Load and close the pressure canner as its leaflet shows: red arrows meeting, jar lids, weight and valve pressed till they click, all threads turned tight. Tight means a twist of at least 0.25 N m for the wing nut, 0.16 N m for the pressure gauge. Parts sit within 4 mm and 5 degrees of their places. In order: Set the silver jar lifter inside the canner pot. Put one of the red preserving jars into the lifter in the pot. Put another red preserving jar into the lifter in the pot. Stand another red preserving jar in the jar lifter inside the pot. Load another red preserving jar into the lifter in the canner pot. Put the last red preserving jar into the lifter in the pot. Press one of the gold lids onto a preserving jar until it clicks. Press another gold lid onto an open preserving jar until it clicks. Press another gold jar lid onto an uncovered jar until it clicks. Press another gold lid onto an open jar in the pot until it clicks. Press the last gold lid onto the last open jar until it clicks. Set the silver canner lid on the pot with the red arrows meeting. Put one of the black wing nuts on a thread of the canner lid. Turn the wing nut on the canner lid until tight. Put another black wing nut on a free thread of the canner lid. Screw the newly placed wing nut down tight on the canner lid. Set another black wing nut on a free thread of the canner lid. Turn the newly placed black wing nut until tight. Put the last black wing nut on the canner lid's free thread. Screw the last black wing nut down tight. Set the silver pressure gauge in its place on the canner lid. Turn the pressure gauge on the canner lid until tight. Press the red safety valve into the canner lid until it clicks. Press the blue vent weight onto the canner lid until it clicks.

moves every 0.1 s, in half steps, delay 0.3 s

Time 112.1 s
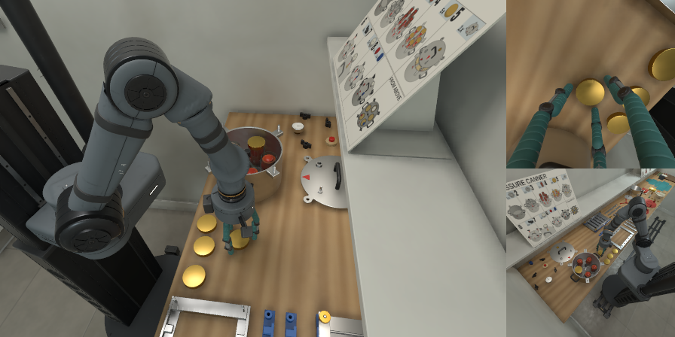C546 R484674352499600500457500410067e460548342

hold
R500476500
R500448500
R501424508500504500500
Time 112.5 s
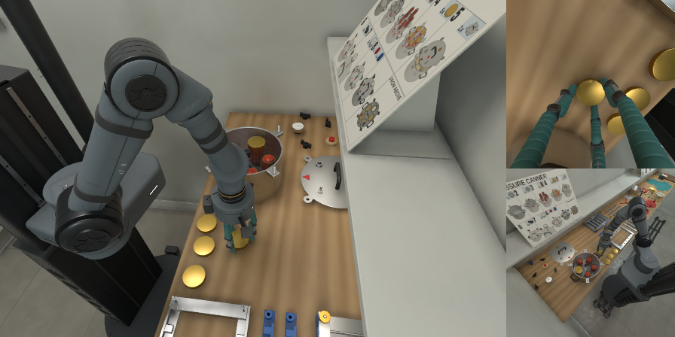C546 R484674352500600500457500410058e460548342

R507406518500508502500
R512398539500516502500
R512400559498522502500
R509412581498526502500
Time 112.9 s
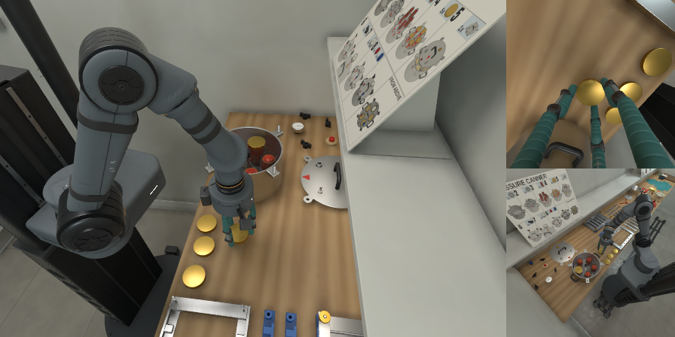C546 R484664353501600500456501410057e452542339

R506426599500530502500
R503450610500534502500
R498468620500534500500
R492482626500534500500
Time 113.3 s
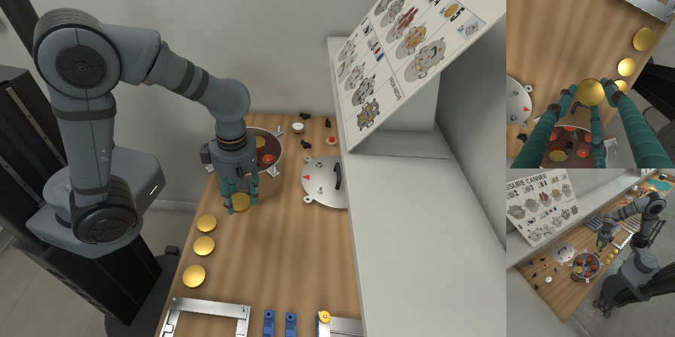C546 R486640368500600500440500420057e443536342

R484490625500536500500
R476496623502538500500
R472500618502536500500
R469504610502538500500
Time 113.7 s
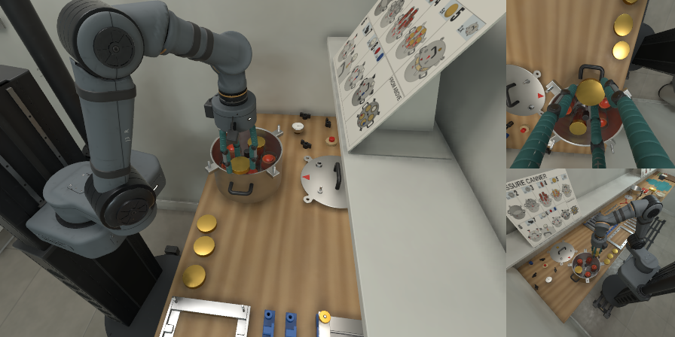C546 R486633390500600499424499436057e447537353

R470510596502536500500
R480528563502524498500
R492546526502512498500
R498546506
